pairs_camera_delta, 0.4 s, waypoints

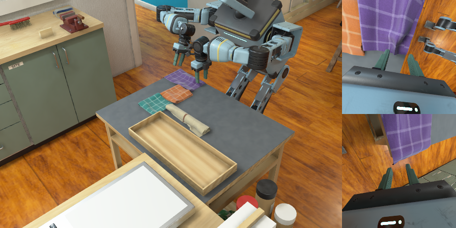R 40 -303 2021, -26 90 35, -71 7 -70, 36. L 169 -195 1857, 6 78 62, 76 -44 47, 50. Base. Camera 1890, -6 -79 -62

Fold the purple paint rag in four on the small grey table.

R: position x=-3 y=-29 z=-7 rotation rx=+0.6 ry=+0.6 rz=-0.9 | L: position x=+3 y=-25 z=-29 rotation rx=+0.0 ry=+0.1 rz=-0.1
